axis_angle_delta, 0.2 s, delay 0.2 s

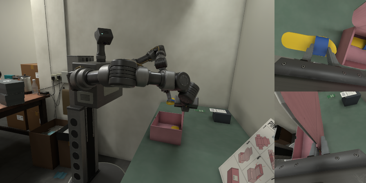R 623 -80 204, -9 78 -62, 99 11 0, 8. L 496 259 152, 31 3 -95, 7 -100 -1, 40. Base. Camera 663 -970 493, -33 92 -23, 94 34 3

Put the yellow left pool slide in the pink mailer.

right position: 0.0 0.0 -0.1; rotation: -0.95 -0.30 0.13 0.2; gripper: 0.6
left position: 0.0 -12.2 0.1; rotation: -0.04 -0.12 -0.99 3.2; gripper: 3.5
base: 0.0 0.0 0.0
